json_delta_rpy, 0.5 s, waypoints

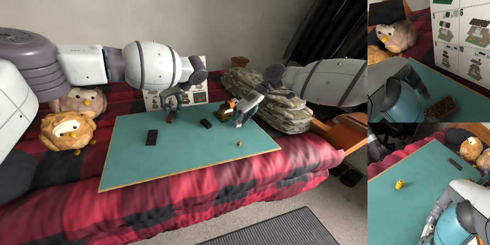R 677 -372 48, 0 0 -100, -13 99 0, 13, tips 21 35 153, 23 82 154, 9 54 84. L 804 -34 83, 1 0 -100, -36 -93 0, 25, tips 22 -27 153, 22 -89 155, 9 -54 93. Camera 263 -13 480, 73 -12 -68, -16 -99 0

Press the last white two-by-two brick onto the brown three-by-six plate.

{"right": {"position": {"x": 0.0, "y": -0.1, "z": 0.0}, "rotation": {"roll": 0.0, "pitch": 0.0, "yaw": -0.9}, "grip": 0.00, "thumb": {"thumb_x": 1.0, "thumb_y": 10.1, "thumb_z": -2.1}, "index": {"index_x": 1.1, "index_y": -9.9, "index_z": -2.3}, "middle": {"middle_x": 0.0, "middle_y": 1.1, "middle_z": -5.3}}, "left": {"position": {"x": 0.0, "y": -0.3, "z": -0.1}, "grip": 0.84, "thumb": {"thumb_x": 0.0, "thumb_y": 37.0, "thumb_z": -0.9}, "index": {"index_x": 8.4, "index_y": -35.8, "index_z": 0.2}, "middle": {"middle_x": -0.5, "middle_y": -62.6, "middle_z": 61.4}}}
